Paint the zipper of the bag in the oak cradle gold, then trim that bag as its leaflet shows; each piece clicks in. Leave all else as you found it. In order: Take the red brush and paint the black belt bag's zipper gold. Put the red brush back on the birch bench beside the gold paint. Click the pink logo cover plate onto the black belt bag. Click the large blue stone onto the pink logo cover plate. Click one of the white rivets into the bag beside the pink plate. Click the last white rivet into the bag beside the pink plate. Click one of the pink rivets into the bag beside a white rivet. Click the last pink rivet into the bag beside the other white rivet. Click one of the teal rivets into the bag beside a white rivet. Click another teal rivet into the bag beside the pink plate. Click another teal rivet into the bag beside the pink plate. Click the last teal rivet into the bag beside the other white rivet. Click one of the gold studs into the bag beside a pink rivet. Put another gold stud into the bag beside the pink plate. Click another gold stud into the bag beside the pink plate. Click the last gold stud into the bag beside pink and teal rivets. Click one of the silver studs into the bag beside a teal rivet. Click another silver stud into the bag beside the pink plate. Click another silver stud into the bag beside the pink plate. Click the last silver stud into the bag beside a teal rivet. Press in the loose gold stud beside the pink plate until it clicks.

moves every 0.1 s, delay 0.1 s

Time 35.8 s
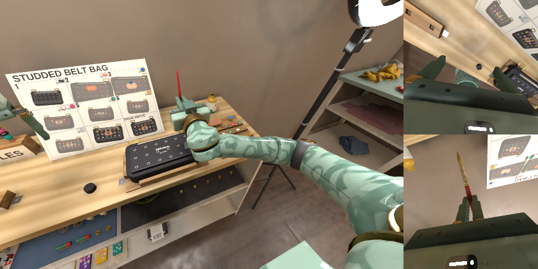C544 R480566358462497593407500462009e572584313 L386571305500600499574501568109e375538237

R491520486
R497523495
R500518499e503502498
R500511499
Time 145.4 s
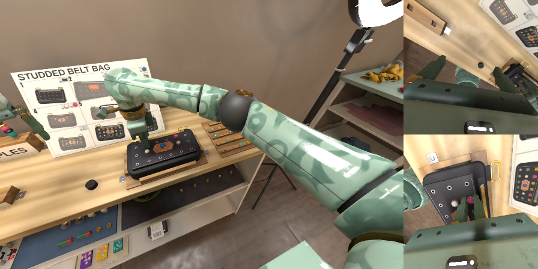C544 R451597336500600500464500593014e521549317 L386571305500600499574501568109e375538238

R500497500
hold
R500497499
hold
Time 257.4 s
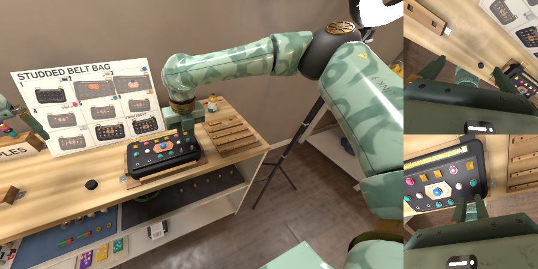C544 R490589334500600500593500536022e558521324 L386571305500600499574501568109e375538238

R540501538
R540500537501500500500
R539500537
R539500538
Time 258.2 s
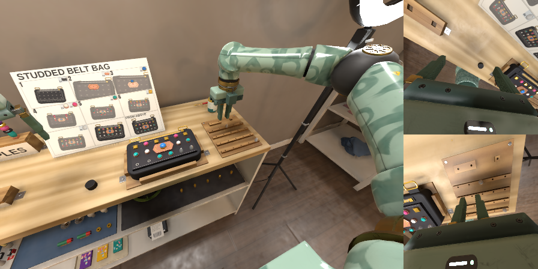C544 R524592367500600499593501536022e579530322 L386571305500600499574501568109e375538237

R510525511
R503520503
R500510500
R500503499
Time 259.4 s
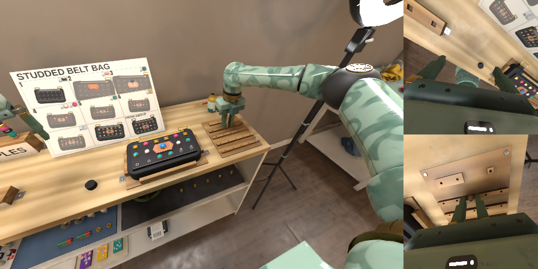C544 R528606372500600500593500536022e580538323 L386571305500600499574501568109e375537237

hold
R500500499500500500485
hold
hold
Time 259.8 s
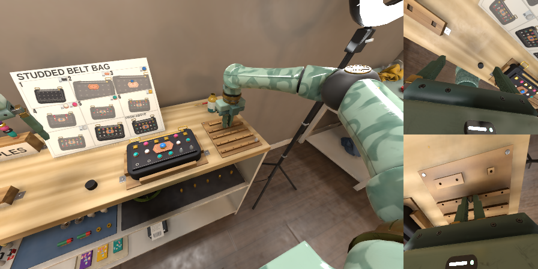C544 R529607372500600500593500536012e580539323 L386571305500600499574501568109e375537237

hold
hold
hold
R500494500
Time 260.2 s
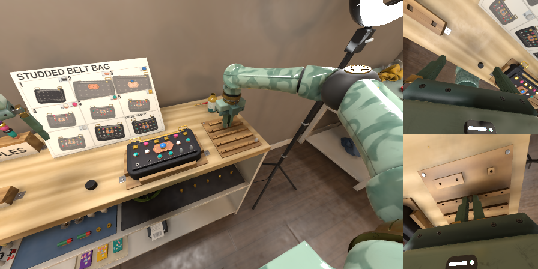C544 R529607372500600500593500536011e580539323 L386571305500600499574501568109e375537237

R500487500
R501478499
R499470498
R493463494e498478498
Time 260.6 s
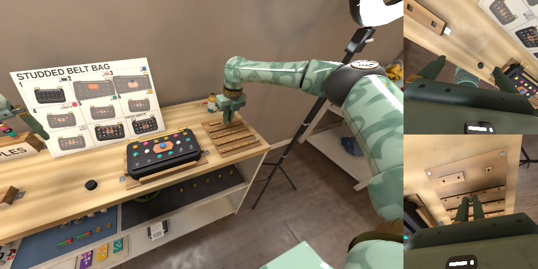C544 R528598372500600500593500536011e581535323 L386571305500600499574501568109e375537237

R484460487
R474471479
R465484473
R461494470
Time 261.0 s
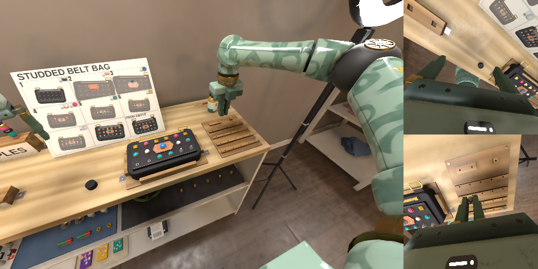C544 R520586365500600500593500536011e578527322 L386571305500600499574501568109e375538237

R460498468
R460499468
R460499469
R460500469
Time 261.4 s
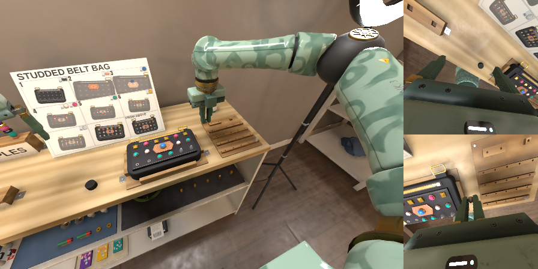C544 R500585350500600500593499536011e566523324 L386571305500600499574501568109e375537237

R460500468
R460499468
R460499468
R461500469
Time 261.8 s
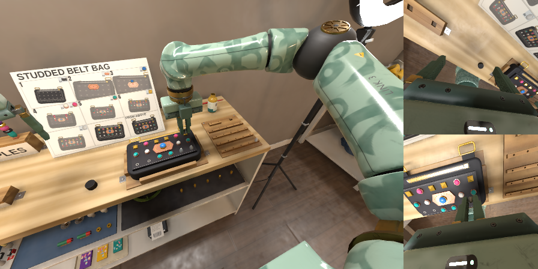C544 R484586338500600500593500536011e555521324 L386571305500600499574501568109e375537237

R460500469
R460499469
R462500471
R470504476
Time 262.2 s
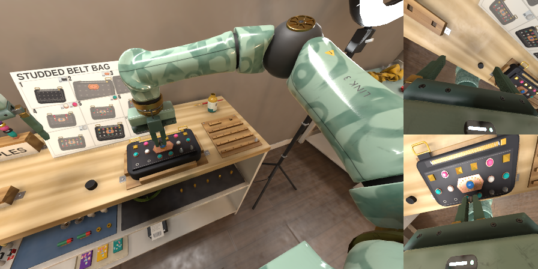C544 R464586323500600500593500536011e535519320 L386571305500600499574501568109e375537237

R479508483
R489508491
R497507497
R501506500
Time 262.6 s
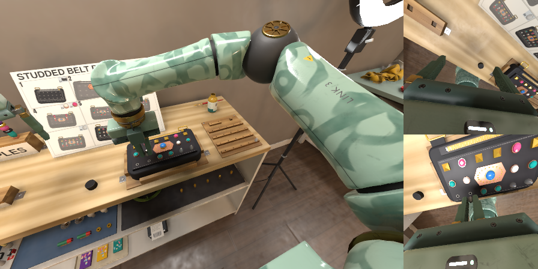C544 R458589318500600500593500536011e529521318 L386571305500600499574501568109e375538237

R501505500
hold
hold
R501500500
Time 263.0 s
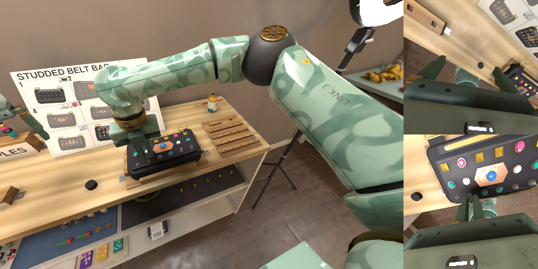C544 R458591318500600500593500536011e529522318 L386571305500600499574501568109e375538237

hold
hold
R500499499
R500501499
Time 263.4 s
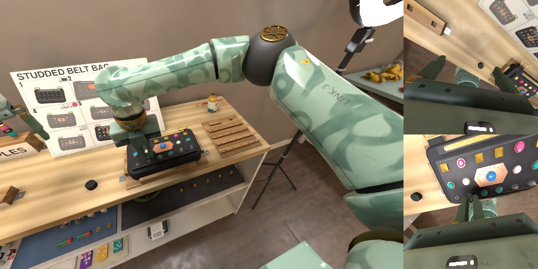C544 R458591318500600500593500536011e529522319 L386571305500600499574501568109e375538237

R499506499
R499509500
R500508500
R501507500
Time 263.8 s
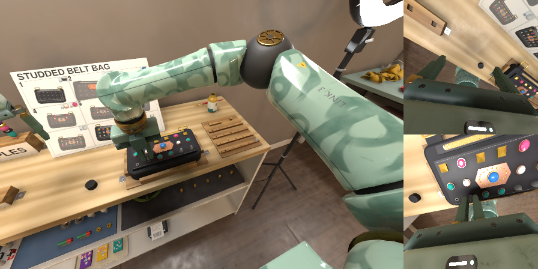C544 R458594318500600500593500536011e528524319 L386571305500600499574501568109e375538237

R501506499
R500504499
hold
hold
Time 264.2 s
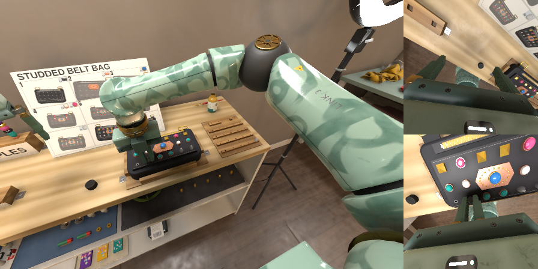C544 R458596318500600500593500536011e528525319 L386571305500600499574501568109e375537237

R501499500
hold
R500501500
R500505500
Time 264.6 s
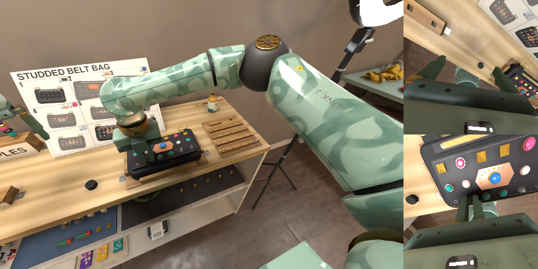C544 R458596318500600500593500536011e528525319 L386571305500600499574501568109e375538237

R500507500
R501509500
R501509500
hold
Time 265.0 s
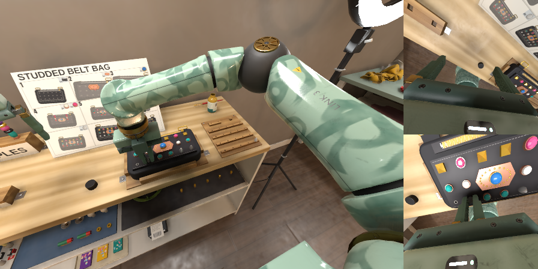C544 R458597319500600501593500536011e528526320 L386571305500600499574501568109e375538238

R501504500
R501499500
R501496500
hold
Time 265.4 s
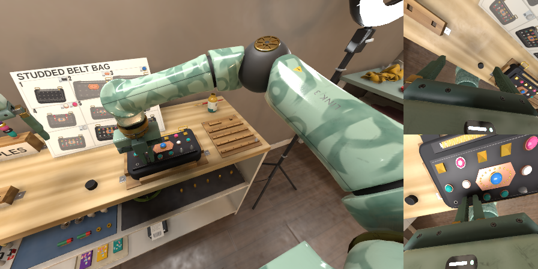C544 R458597318500600500593500536011e528525319 L386571305500600499574501568109e375537237

hold
hold
hold
R500500500
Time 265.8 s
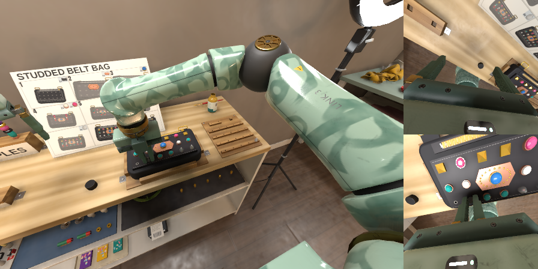C544 R458596318500600500593500536012e528525319 L386571305500600499574501568109e375537237

R500501500500500500510
R500500500500500500507
hold
hold
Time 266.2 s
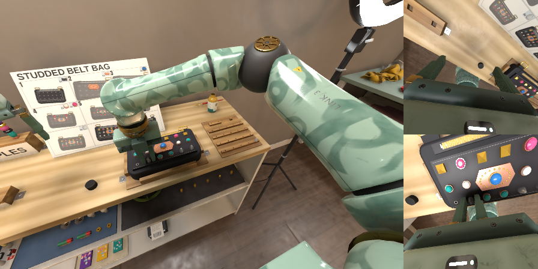C544 R458597319500600500593500536019e528526319 L386571305500600499574501568109e375537237

R501500499
hold
hold
hold
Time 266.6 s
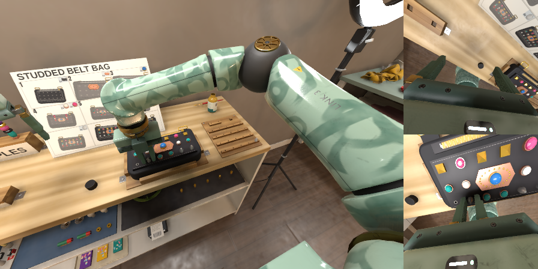C544 R458597318500600500593500536019e528526319 L386571305500600499574501568109e375538237

R502486500
R507475502500500500503
R524481507
R541493512
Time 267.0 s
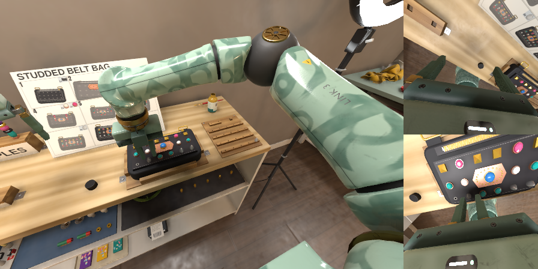C544 R463590320500600500593500536022e534521320 L386571305500600499574500568109e375538238

R549498516
R550499516
R550500515
R550500516
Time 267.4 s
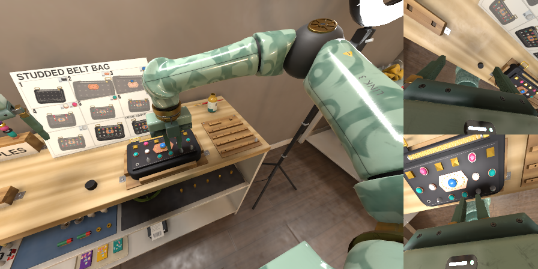C544 R481589326499600500593501536022e549520323 L386571305500600499574501568109e375538237

R550500516500500499500
R550501516
R550501516
R549500516
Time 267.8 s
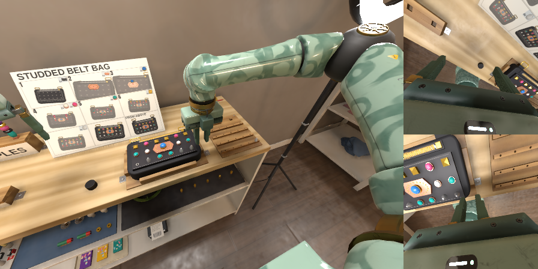C544 R503590333499600500593501536022e571522323 L386571305500600499574501568109e375538237

R550500516
R550500516
R550500515
R550500516
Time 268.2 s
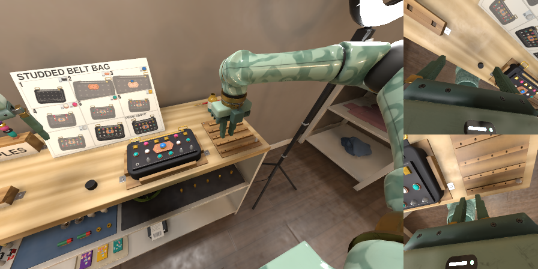C544 R524590340499600500593501536022e590525317 L386571305500600499574501568109e375538237

R550500516
R548502516
R546508515
R541515513
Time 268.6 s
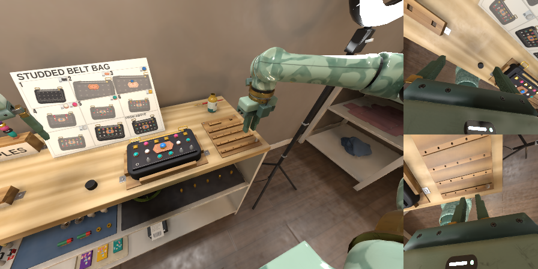C544 R546591347499600500593501536022e605530309 L386571305500600499574501568109e375538237

R527521508
R513523504e503506498
R504518501
R500510500501500500500
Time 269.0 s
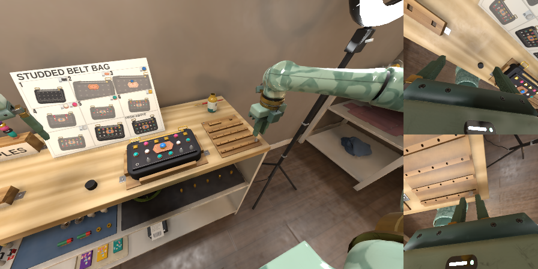C544 R556600350500600499593500536022e611534305 L386571305500600499574501568109e375538237

R500504499
hold
hold
hold
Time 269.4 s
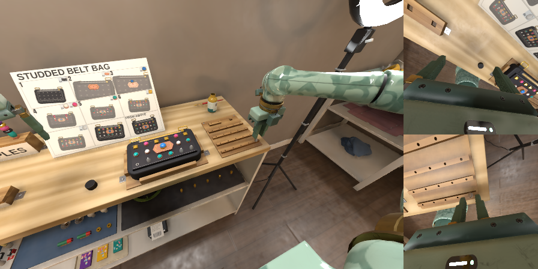C544 R556602350500600500593500536022e611535305 L386571305500600499574501568109e375538237

R500506499
R500513499
R500513499
R500510500
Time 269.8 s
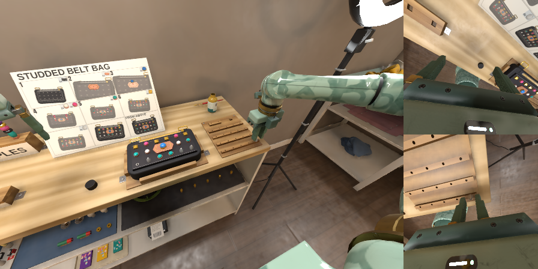C544 R556605350500600500593500536022e610536305 L386571305500600499574501568109e375538237

R500505500
hold
hold
R500499499500500500485
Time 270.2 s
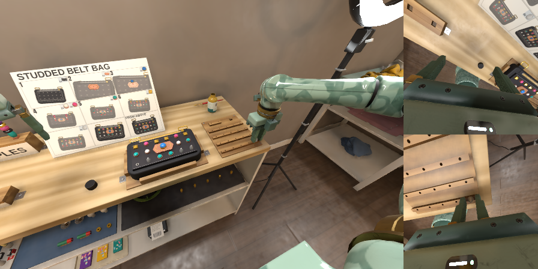C544 R556607350500600500593500536022e610537306 L386571305500600499574501568109e375538237

hold
hold
hold
hold
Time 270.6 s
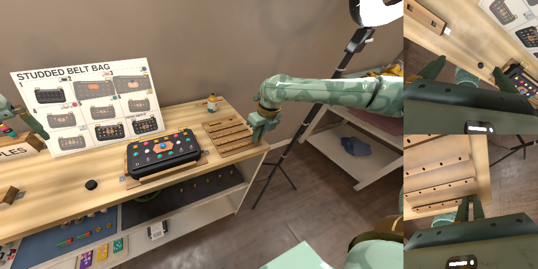C544 R556607350500600500593500536011e610537306 L386571305500600499574501568109e375538237

hold
R500494500
R500487500
R501478499
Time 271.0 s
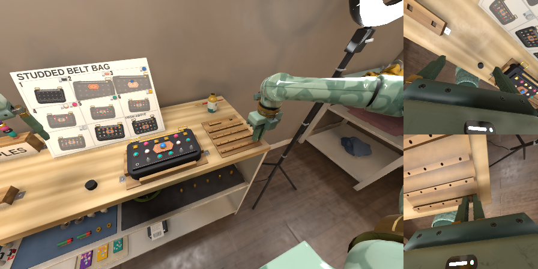C544 R556606350500600500593500536011e610537306 L386571305500600499574501568109e375538237

R499471498
R491464496
R481461493
R467471489
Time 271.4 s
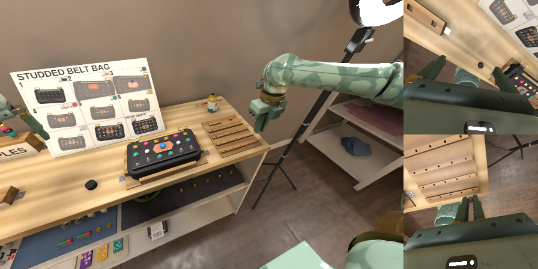C544 R553592349500600500593500536011e610533305 L386571305500600499574501568109e375538237

R457484486e475483518
R453494484e471484519
R452498483
R452499483
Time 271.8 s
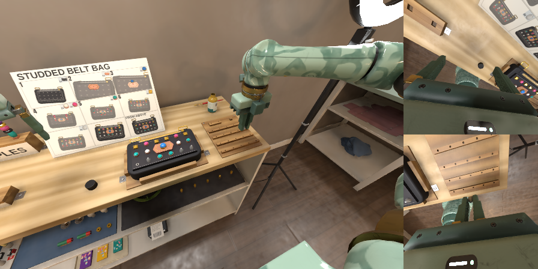C544 R534586343501600500593499536011e601526311 L386571305500600499574501568109e375538237

R452500483
R452500483
R451500483
R451500483
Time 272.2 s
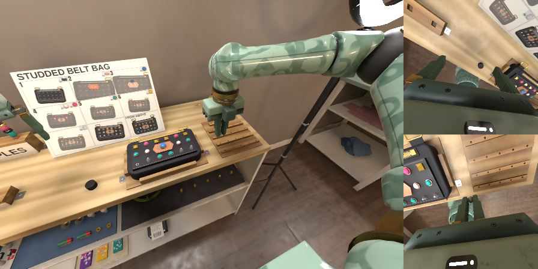C544 R513586336501600500593499536011e584521319 L386571305500600499574501568109e375538237

R451500483
R452500483
R451500483
R451499484
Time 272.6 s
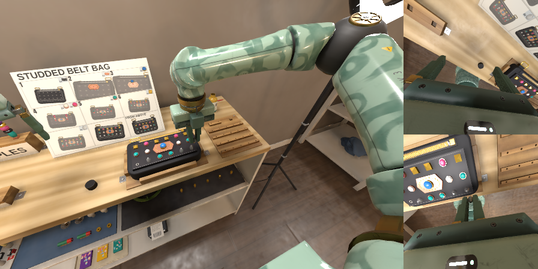C544 R492586329501600500593499536011e564518323 L386571305500600499574501568109e375538237

R451499484
R452500483
R452500484
R451500484500500501500
